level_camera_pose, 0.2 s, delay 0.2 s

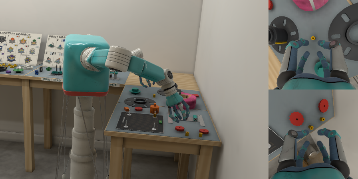R 262 522 1369, 47 87 -15, 22 -29 -93, 36, tips 0 -25 123, 25 0 123, 0 24 123, -25 0 123. L 136 525 1957, 46 88 -11, -4 -11 -99, 36, tips 0 25 123, 25 0 123, 0 -25 123, -24 0 123. Base. Camera 1471, 2 28 96, 100 -6 0
R565631592547587485522471407036t500500500i500500500m500500500r500500500 L534631739546588489496489401036t500500500i500500500m500500500r500500500 B500500500

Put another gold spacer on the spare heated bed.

R567629592542590486519477405036t500499500 L536630739540591491497491400036t500499500
